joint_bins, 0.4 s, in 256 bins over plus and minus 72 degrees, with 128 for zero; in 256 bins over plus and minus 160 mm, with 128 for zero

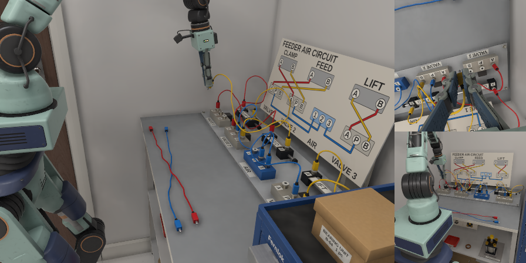R joints -27 36 -3 87 -3 47 25, 580 232 207, 18 1 -98, -1 100 0, 12. Torso joints 402. Base. Camera 272 -794 504, 23 87 -43, 97 -25 2

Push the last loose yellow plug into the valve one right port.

131 129 131 145 118 77 111 0 128 128 128 128
